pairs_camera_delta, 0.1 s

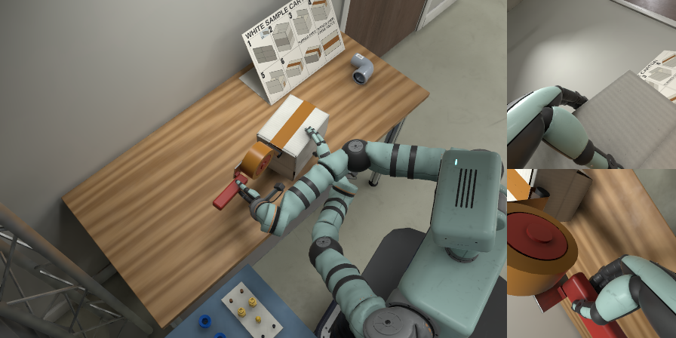R -45 49 1352, -71 -61 34, 17 33 93, 15, tips 18 26 104, 16 55 105, 4 51 104. L 196 -90 1520, -41 -44 80, 25 78 57, 81, tips 13 10 103, 18 -89 104, 4 -90 105. Base. Camera 1419, -4 -49 -87

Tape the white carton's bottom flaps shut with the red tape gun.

R: position x=+0 y=-5 z=-2 rotation rx=+0.7 ry=+0.4 rz=-0.1 grip=-15 thumb thumb_x=-13 thumb_y=+23 thumb_z=-10 index index_x=+1 index_y=-18 index_z=-7 middle middle_x=+0 middle_y=-8 middle_z=-3 | L: position x=-2 y=+3 z=+5 rotation rx=-0.9 ry=+0.5 rz=-0.5 grip=-9 thumb thumb_x=+0 thumb_y=+0 thumb_z=+1 index index_x=-1 index_y=+15 index_z=+3 middle middle_x=+0 middle_y=+13 middle_z=+2 | base forward=+0 left=+0 turn_left=+0.0
